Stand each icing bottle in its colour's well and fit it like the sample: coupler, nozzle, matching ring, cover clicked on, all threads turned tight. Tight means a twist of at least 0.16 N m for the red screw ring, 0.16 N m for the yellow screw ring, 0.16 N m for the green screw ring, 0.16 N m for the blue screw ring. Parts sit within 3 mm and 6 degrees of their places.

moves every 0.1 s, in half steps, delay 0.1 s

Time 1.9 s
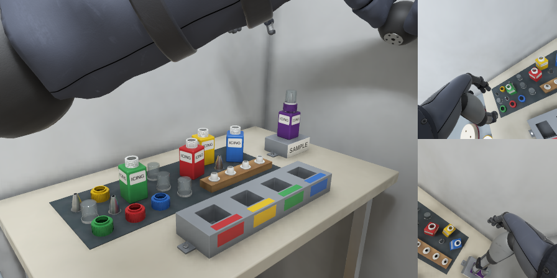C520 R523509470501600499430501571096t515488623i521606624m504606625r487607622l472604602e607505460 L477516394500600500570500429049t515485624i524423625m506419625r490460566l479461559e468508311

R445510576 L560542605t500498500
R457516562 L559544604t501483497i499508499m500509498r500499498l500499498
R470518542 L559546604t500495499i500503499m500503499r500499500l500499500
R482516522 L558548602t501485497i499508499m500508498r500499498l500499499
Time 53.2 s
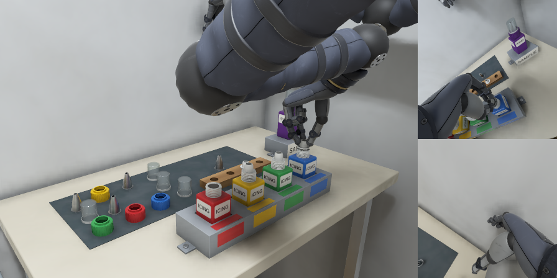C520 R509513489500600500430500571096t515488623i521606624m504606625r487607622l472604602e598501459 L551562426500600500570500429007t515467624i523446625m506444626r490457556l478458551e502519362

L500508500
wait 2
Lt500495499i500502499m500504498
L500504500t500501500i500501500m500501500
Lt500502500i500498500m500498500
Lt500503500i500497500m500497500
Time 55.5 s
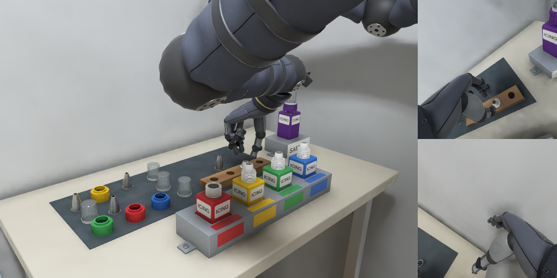C520 R509514489500600500430500571096t515488623i521606624m504606625r487607622l472604602e598501459 L523577446500600500570500429028t515474624i524432626m506431625r490460566l479461559e498517360

hold
hold
L500512500t500496500i500505500m501504500
L500524500m501505500
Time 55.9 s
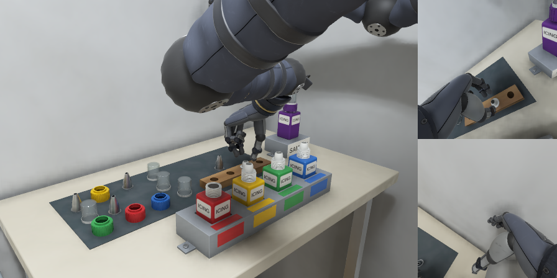C520 R509513489500600500430500571096t515488623i521606624m504606625r487607622l472604602e598501459 L523578446500600500570500429028t515474624i524432626m506431625r490460566l479461559e498517360

L501526499t500496500i500506500m500505500
L501520499t500496500i500506500m500505500
L499512499t500496500i500506500m500505500
Lt500496500i500506500m500505500
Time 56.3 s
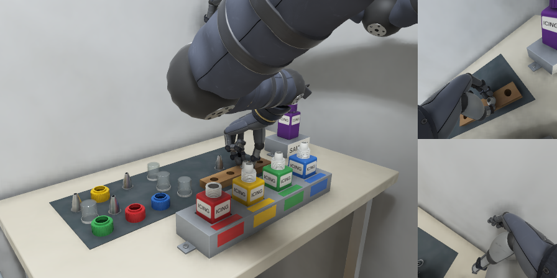C520 R509513489500600500430500571096t515488623i521606624m504606625r487607622l472604602e598501459 L523583446500600500570500429016t515469624i524439626m506438626r490460566l479461559e500519360

Lt500496500i500506500m500506500
Lt500501500i500506500m500501500
Lt500497499i499502499m500503498
L501500499500502500500t500492497i499503498m499505497r500500499l500500499
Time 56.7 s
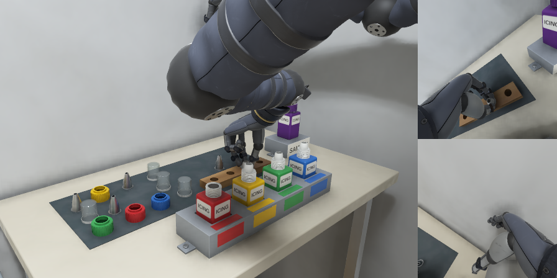C520 R509513489500600500430500571096t515488623i521606624m504606625r487607622l472604602e598501459 L523583446500600500570500429012t515469625i524444627m507440627r490460566l479461559e500519359

Lt501488497i499503498m499506497r500500497l500500497
L501496499t501491498m500505498
L501480499t501493498m500506497r500500497
L499458493r500500497l501499498e482482501
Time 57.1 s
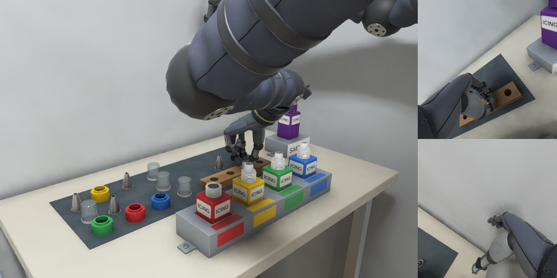C520 R509514489500600500430500571096t515488623i521606624m504606625r487607622l472604602e598501459 L523583446500600500570500428010t515466624i524444626m506439626r490460563l479461557e500519359

L491432470t501493498m500507497l501499498e458474485
L481416444t501492498i499505498r500500497l501499498e439474464
L472422414i499506498r500500497l500500498e430478443
L465438396t501490497l500500498e427482426
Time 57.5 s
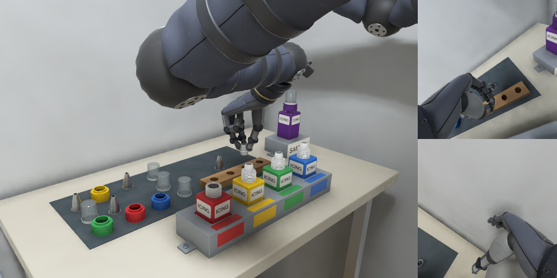C520 R509514489500600500430500571096t515488623i521606624m504606625r487607622l472604602e598501459 L520568438500600501570501428008t515466624i524444625m507442625r490460560l479460554e491515356

L463454384t501489497m499505498r500499497l500500498e432486413
L463466381l500499498e438486405
L461476380e445484395
L460484378i498506498r499499499e453482388
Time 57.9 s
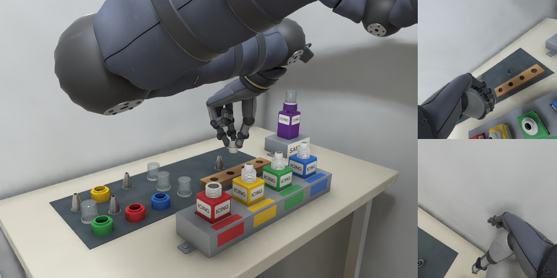C520 R509513489500600500430500571096t515488623i521606624m504606625r487607622l472604602e598501459 L512558413500600501570501428007t515465624i524445625m506442625r490459557l479459552e477511337

L463492384e463480387
L468500396e474480393
L476508421r500498499e486484415
L485512449e493490440
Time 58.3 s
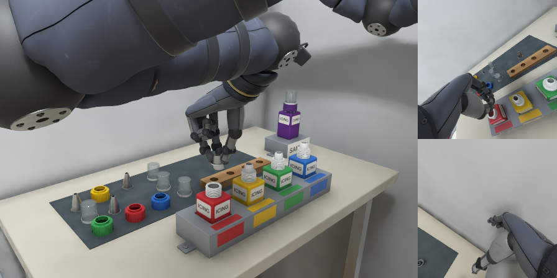C520 R509513489500600500430500571096t515488623i521606624m504606625r487607622l472604602e598501459 L505557389500600501570501428007t515465624i524445625m506442625r490458556l478459551e468507313

L492512474e498496469
L496510490
hold
hold
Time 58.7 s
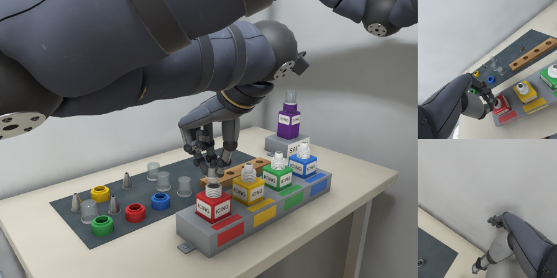C520 R509514489500600500430500571096t515488623i521606624m504606625r487607622l472604602e598501459 L503559384500600500570500428007t515465624i524445625m506442625r490457556l478459551e468506305

hold
L503502500
L504504502
L504510502
L501514501
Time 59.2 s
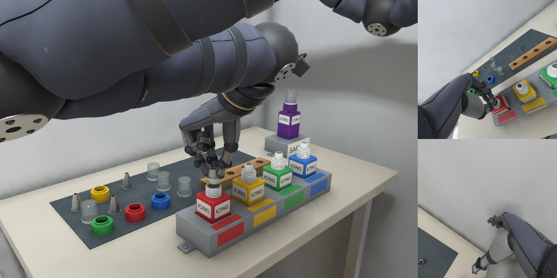C520 R509513489500600500430500571096t515488623i521606624m504606625r487607622l472604602e598501459 L504560384500600500570500428007t515465624i524445625m506442625r490457556l478459551e468506305

L500516500
L499516499
L500512500
L500508500
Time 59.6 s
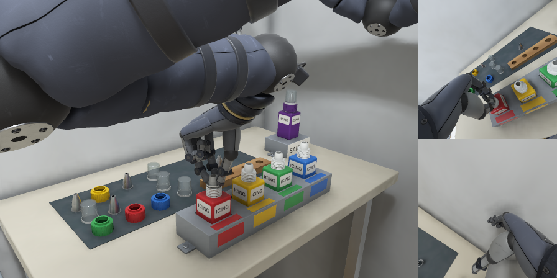C520 R509513489500600500430500571096t515488623i521606624m504606625r487607622l472604602e598501459 L503563384500600500570500428007t515465624i524445625m506442625r490457556l478459551e469508305

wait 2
L501502499t501495498i499503499m500502499
L501500499t500499500i500501500m500501500
Lt500501500i500498500m500498500
Lt500503500i500497500m500497500
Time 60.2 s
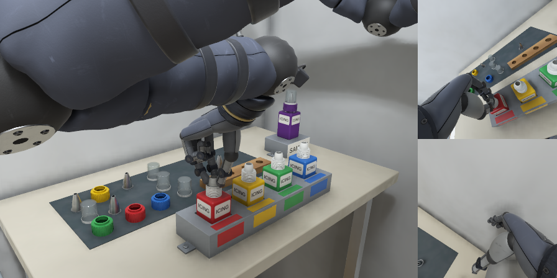C520 R509513489500600500430500571096t515488623i521606624m504606625r487607622l472604602e598501459 L504564384500600500570500428008t515466624i524445626m506441625r490457556l478459551e469508305

Lt500503500i500496500m500496500
L500496500t500508500i501488500m500492500r500501502l500501502
L500480503i500489500m500492500r500504503l500501504
L501464513r500501505l500501503
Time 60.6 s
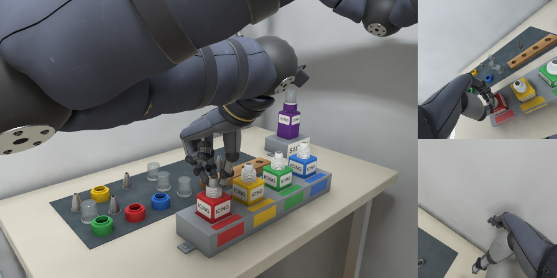C520 R509513489500600500430500571096t515488623i521606624m504606625r487607622l472604602e598501459 L504564384500600500570500428017t515470624i524440626m506437625r490457556l478459551e469508305

L502470555r500501503l501501505e498494557
L505486599r500499505e508504596
L507502625r500501505l501501504e520512612
L509514632r500501505l500500502e531514609
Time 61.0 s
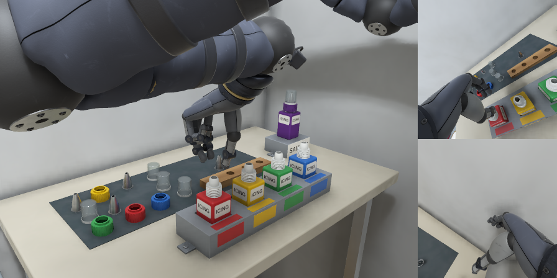C520 R509513489500600500430500571096t515488623i521606624m504606625r487607622l472604602e598501459 L504558396500600500570500428029t515475624i524431625m506431625r490459561l479460557e469508316

L509522629r500500502l500500502e539514603
L507528625r500500501l500500501e545510598
L506534623e552510594
L506540623e559508590
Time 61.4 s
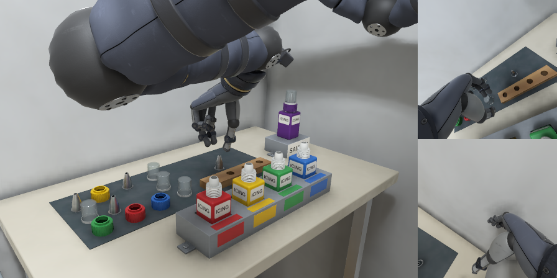C520 R509514489500600500430500571096t515488623i521606624m504606625r487607622l472604602e598501459 L506563424500600499570499428030t515476624i524431625m506431625r490460566l479461560e477510339

L506546612e564508580
L505550596e564508569
L504548565
L502540537
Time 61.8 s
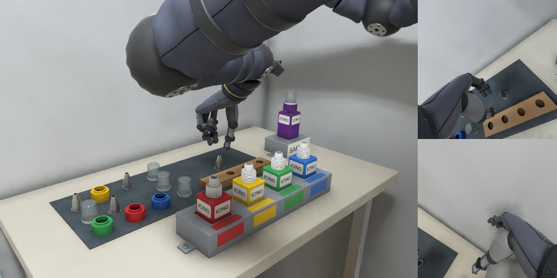C520 R509514489500600500430500571096t515488623i521606624m504606625r487607622l472604602e598501459 L508572448500600499570499428030t515476624i524431626m506431625r490460566l479461560e491512358

L500526514
L498514504
hold
hold
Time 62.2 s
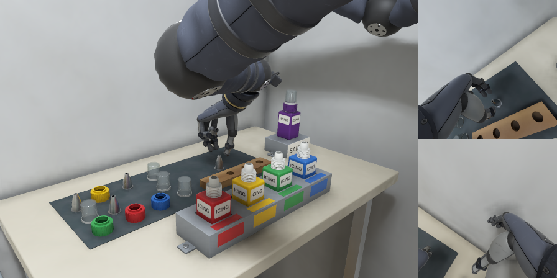C520 R509513489500600500430500571096t515488623i521606624m504606625r487607622l472604602e598501459 L508578454500600500570500428030t515476624i524431625m506431625r490460566l479461560e496513361

hold
L499520499t500495500i500505500m501505500
L499538499
L500542500i500506500m500505500
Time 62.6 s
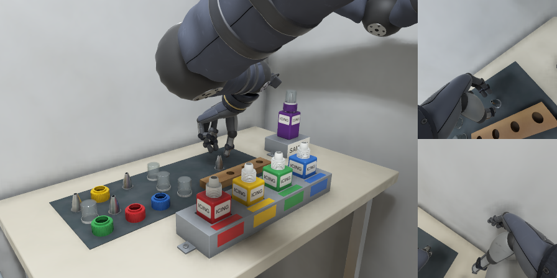C520 R509513489500600500430500571096t515488623i521606624m504606625r487607622l472604602e598501459 L508580454500600500570500428028t515475624i524432626m506432625r490460566l479461560e497514361

L500534500t500496500i500506500m500505500
L499518499t500496500i500506500m500505500
Li500506500m500505500
L500500500t500496500i500506500m500505500
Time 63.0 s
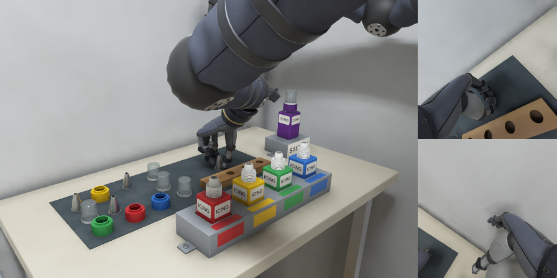C520 R509514489500600500430500571096t515488623i521606624m504606625r487607622l472604602e598501459 L508587454500600500570500428015t515469624i524440626m506439625r490460566l479461560e500517361

L500500500t500499500i500502500m500501500
Lt501494498i499502498m500502498r500500499l500500499
Lt502489497i499504498m499503498r500500497l501500497
Lt502487496i499505498m499505498
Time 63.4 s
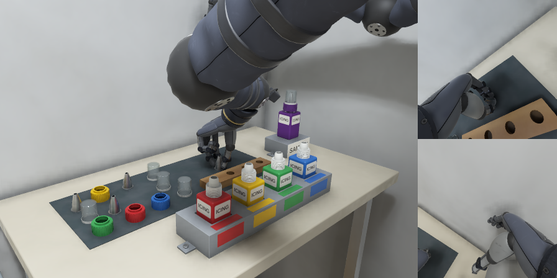C520 R509513489500600500430500571096t515488623i521606624m504606625r487607622l472604602e598501459 L507587454500600500570500428013t515469625i524442626m507440625r490460566l479461560e500517361

L500496500t501489497r500500497
L500480497i499507498m500506498r500500497l501500498
L502460493l500500498e477484496
L505434476r500500497l500500498e458476485
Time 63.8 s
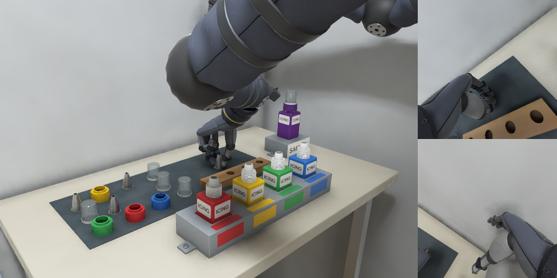C520 R509514489500600500430500571096t515488623i521606624m504606625r487607622l472604602e598501459 L507585453500600500570500428011t515467624i524442626m506441625r490460562l479461556e499517361

L508414456t501489497r500500497l500500498e446474471
L513414433e443480457
L518424411r500499498l500499498e445486447
L520440399e449490443
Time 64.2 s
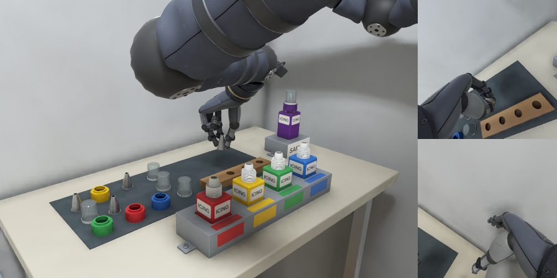C520 R509514489500600500430500571096t515488623i521606624m504606625r487607622l472604602e598501459 L509569445500600501570501428011t515467624i524442626m506441625r491460559l479461554e488512355

L522452395e457494442
L523462390i498506498r499499499l500499499e462500439
L523472388e468502440
L523484390e476506443
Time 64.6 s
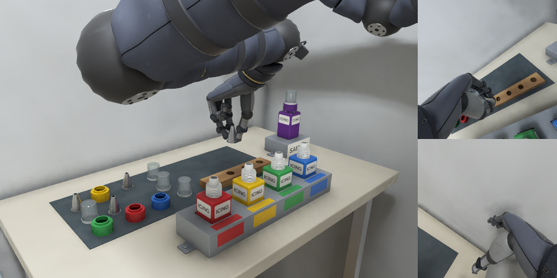C520 R509514489500600500430500571096t515488623i521606624m504606625r487607622l472604602e598501459 L514558422500600501570501428011t515467624i524442626m506441625r490459558l479460552e479511342

L523492402r500499499l500499499e483508447
L518504426e491508459
L511512451e495508472
L504512475
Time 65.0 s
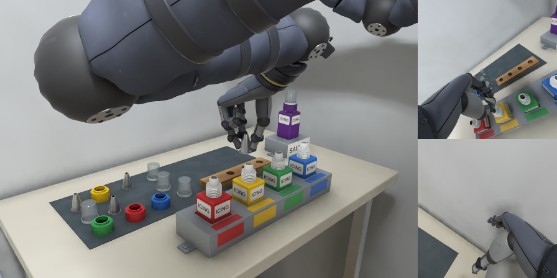C520 R509513489500600500430500571096t515488623i521606624m504606625r487607622l472604602e598501459 L518556402500600501570501428011t515467624i524442626m506441625r490458556l478458551e475512331

L502508490
L501504499
hold
hold
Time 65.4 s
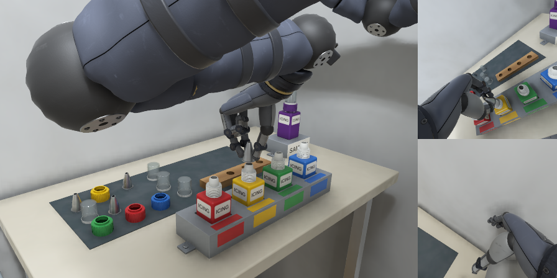C520 R509514489500600500430500571096t515488623i521606624m504606625r487607622l472604602e598501459 L519558398500600500570500428011t515467624i524442626m506441625r490458556l478458551e474513328

L503502500
L503504500
L501510501
L500516500
L500518500
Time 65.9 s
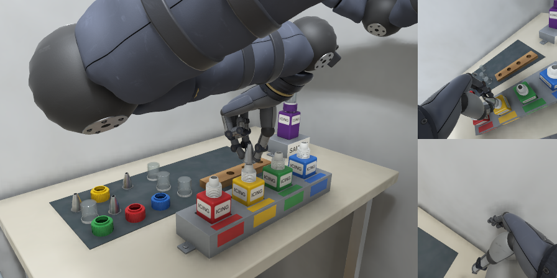C520 R509513489500600500430500571096t515488623i521606624m504606625r487607622l472604602e598501459 L519559398500600500570500428011t515467624i524442626m506441625r490458556l478458551e475513328

L500516500t500489497r500499499
L501512499
L501510499
hold
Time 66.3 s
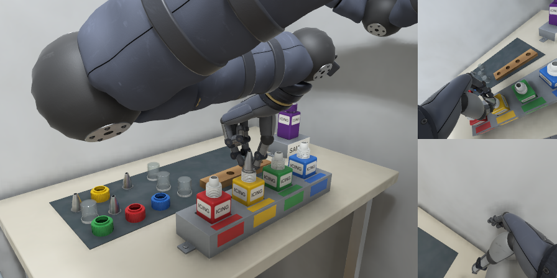C520 R509513489500600500430500571096t515488623i521606624m504606625r487607622l472604602e598501459 L520562398500600500570500428011t514467624i524442626m506441625r490457556l478458551e475515328

hold
Lt500492497i499505498m500504498
L500498500t500497499i500502499m500501499
Lt500501500i500499500m500499500
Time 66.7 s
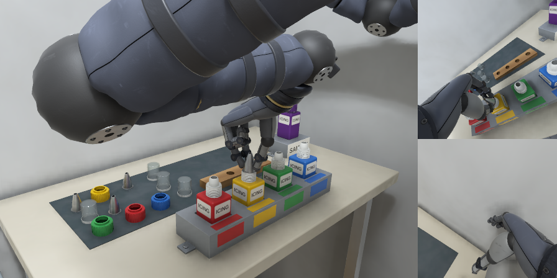C520 R509513489500600500430500571096t515488623i521606624m504606625r487607622l472604602e598501459 L520563398500600500570500428011t514468624i524443625m506441625r490457556l478458551e475515327

Lt500502500i500497500m500498500
Lt500503500i500496500m500497500
L500496500t500504500i500496500m500496500
L500480500t501507500i500491500m500492500r500502504l501502502
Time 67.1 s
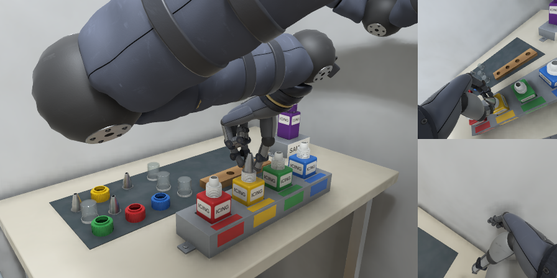C520 R509513489500600500430500571096t515488623i521606624m504606625r487607622l472604602e598501459 L520562398500600500570500428017t514470624i524439625m506438625r490457556l478458551e475515328

L494460503t501504500r500501503l500501502
L471438513r500502507l501502506e480464505
L443428526r500501504l500501503e470448498
L415454538l501502504e469452482
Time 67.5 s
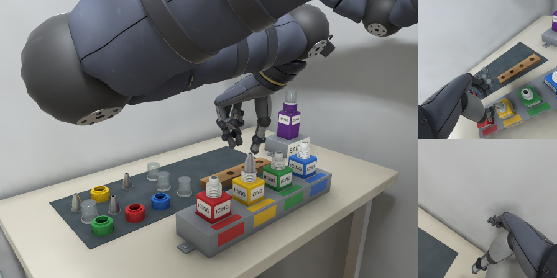C520 R509513489500600500430500571096t515488623i521606624m504606625r487607622l472604602e598501459 L515552400500600500570500428029t515475624i524431625m506431625r490459561l479460555e473511328

L397490548r500500502l501501503e475464474
L389516552r500500502e484478474
L389530552r500500502l500500502e491488481
L392544549r500500502e496496493
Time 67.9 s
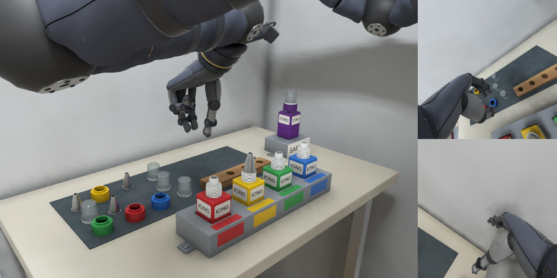C520 R509513489500600500430500571096t515488623i521606624m504606625r487607622l472604602e598501459 L493551411500600500570499428029t515475624i524431625m506431625r490460564l479461558e468503324

L397552548r500500502e501502501
L401560546e507508513
L405566545e511512523
L414570540501498501500
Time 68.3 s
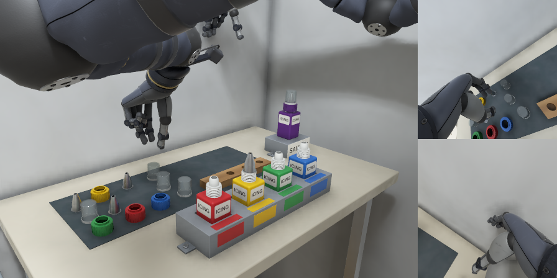C520 R509513489500600500430500571096t515488623i521606624m504606625r487607622l472604602e598501459 L471562421500600499570499428029t515475624i524431625m506431625r490460566l479461559e468503325

L430570533
L453560523
L474546513
L490530504
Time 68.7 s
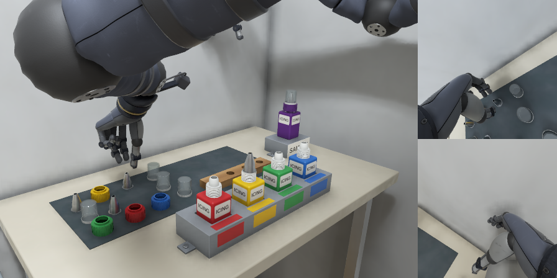C520 R509514489500600500430500571096t515488623i521606624m504606625r487607622l472604602e598501459 L457575428500600500570500429029t515475624i524431625m506431625r490460566l479461559e472507331

L499516501
hold
L501502499
hold
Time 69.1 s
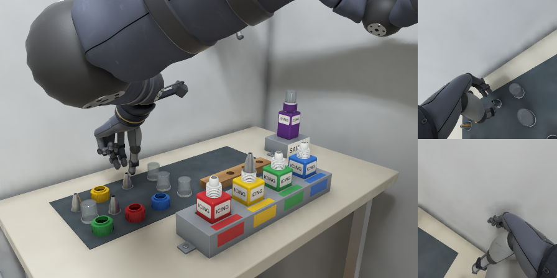C520 R509513489500600500430500571096t515488623i521606624m504606625r487607622l472604602e598501459 L456578428500600500570500429029t515475624i524431625m506431625r490460566l479461559e473508332

hold
L500518500t500496500i500504500m500504500
L500536500i500505500m500505500
L500542500t500496500i500505500m500505500
L500532503t500496500i500505500m500505500
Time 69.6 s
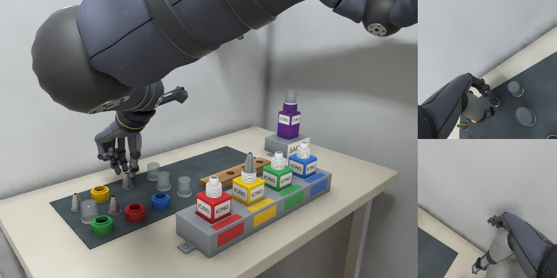C520 R509513489500600500430500571096t515488623i521606624m504606625r487607622l472604602e598501459 L456582428500600500570500429024t515473624i524434625m506434625r490460566l479461559e474510333

L500518500t500496500i500505500m500505500
L500506500i500505500m500505500
Lt500496500i500506500m500505500
Lt500501500i500502500m500503500
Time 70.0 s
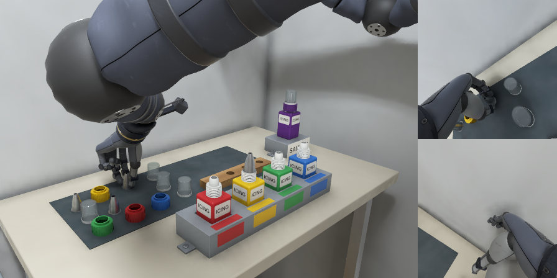C520 R509513489500600500430500571096t515488623i521606624m504606625r487607622l472604602e598501459 L456587428500600500570500429014t515469624i524440626m506439625r490460566l479461559e476512334

Lt501496499i499502499m500501499
Lt501491497i499503498m500502498r500500497l500499498
Lt502487496i499504498m500504498l501500497
L500496497m500504498l501499497
